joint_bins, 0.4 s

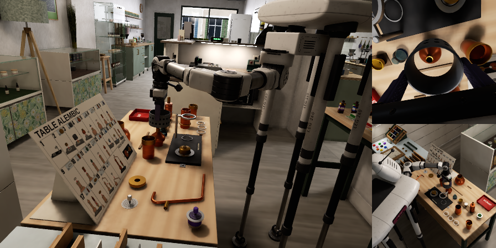R joints -36 89 87 109 90 93 129, 695 -154 161, 1 -1 -100, 38 93 0, 95. Torso joints 666. Base. Camera 922 867 511, -31 -88 -35, -95 31 6

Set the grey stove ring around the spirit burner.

74 125 130 180 128 128 130 209 128 128 128 128
